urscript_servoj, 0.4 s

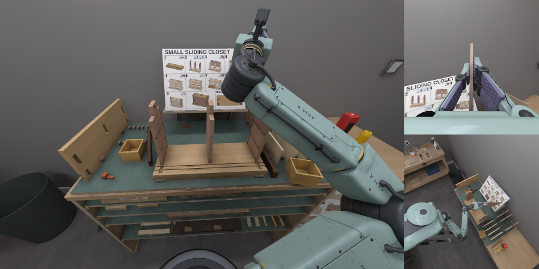R joints 78 97 -51 123 17 -73 -105, 740 -200 509, 86 -40 32, -37 -92 -14, 5. Torso joints 616. Base. Camera 243 -4 510, 80 -5 -60, -6 -100 0
servoj([1.3639, 1.6912, -0.8851, 2.1532, 0.3053, -1.2713, -1.8355])
rq_move(245)
set_torso([0.616])
set_base([0.000, 0.000, 0.0000])

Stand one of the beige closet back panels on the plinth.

servoj([1.3642, 1.6898, -0.8853, 2.1533, 0.3018, -1.2690, -1.8346])
rq_move(255)
set_base([-0.003, 0.011, 0.0019])
